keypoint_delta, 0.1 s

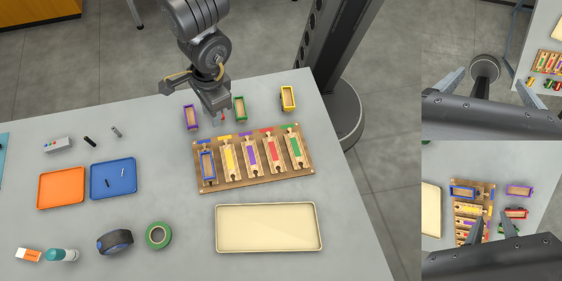R -41 566 317, -1 99 -11, -50 9 86, 36. L 476 368 307, 0 100 0, -100 0 -7, 110. Camera 687, -7 91 40, 100 8 0

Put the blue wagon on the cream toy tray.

R492510488503501509486497470 L500500500
